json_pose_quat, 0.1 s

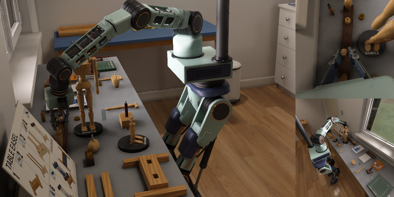R 629 229 71, 11 -41 -91, -97 -26 0, 27. Base. Camera 561 1679 723, -18 -91 -37, -98 21 -5
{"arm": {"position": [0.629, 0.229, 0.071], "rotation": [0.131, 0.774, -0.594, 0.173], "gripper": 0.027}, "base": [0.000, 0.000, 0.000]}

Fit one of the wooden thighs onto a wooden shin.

{"arm": {"position": [0.629, 0.229, 0.076], "gripper": 0.019}}
